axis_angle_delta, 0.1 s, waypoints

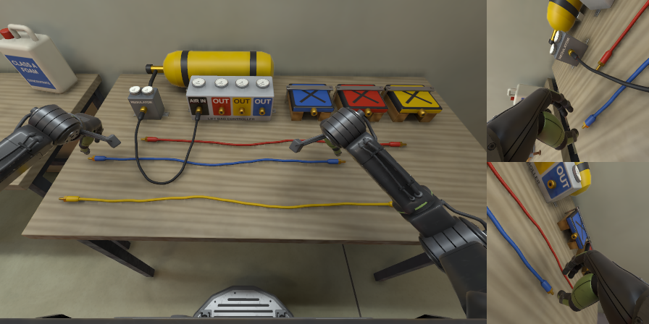R 527 -269 923, 3 -46 -89, 100 6 0, 32, tips 15 24 124, 24 70 125, 6 70 125, -10 40 66, -22 39 59. L 534 456 921, 1 45 -89, -100 1 -1, 33, tips 15 -23 124, 24 -71 125, 6 -70 125, -10 -40 66, -22 -39 60. Base. Head 0 53. Camera 97 1 1418, 60 0 -80, 0 -100 0

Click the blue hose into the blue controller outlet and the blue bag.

right position: 0.1 -0.1 -0.2; rotation: 0.03 0.02 -1.00 1.2; thumb: 0.0 0.0 0.0; index: 0.0 0.0 -0.1; middle: 0.1 0.0 0.0; ring: 0.0 0.1 -0.1; little: 0.0 0.1 -0.1
left position: 0.1 0.1 -0.1; rotation: -0.04 0.02 1.00 1.7; gripper: 3.3; thumb: 0.0 0.0 0.0; middle: 0.0 0.0 0.0; ring: 0.0 0.0 0.0; little: 0.1 0.0 -0.1
base: 0.0 0.1 0.0
head: -0.2 -0.2
